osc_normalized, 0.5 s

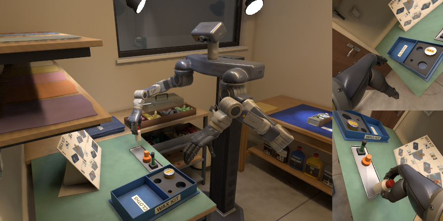R 415 -249 934, 0 0 -100, 79 62 0, 30, tips 15 22 124, 24 67 125, 6 66 125, -11 43 56, -22 42 51. L 417 360 1063, 0 0 -100, -94 33 0, 96, tips 15 12 123, 21 -106 124, 4 -106 125, -13 -107 122, -28 -104 102. Base. Camera 955 988 1576, -49 -80 -35, -85 53 -3

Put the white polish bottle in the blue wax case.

[0.083, 0.380, 0.263, -0.002, 0.000, 0.047, 0.68, 0.009, 0.006, -0.003, 0.000, 0.000, 0.000, 0.000, 0.000, 0.000, 0.000, 0.000, 0.000, 0.000, 0.000, 0.000, 0.000, 0.000, 0.000, 0.000, 0.000, 0.000, -1.00, 0.000, 0.000, 0.000, 0.000, 0.000, 0.000, 0.000, 0.000, 0.000, 0.000, 0.000, 0.000, 0.000, 0.000, 0.000, 0.000, 0.000, 0.000]
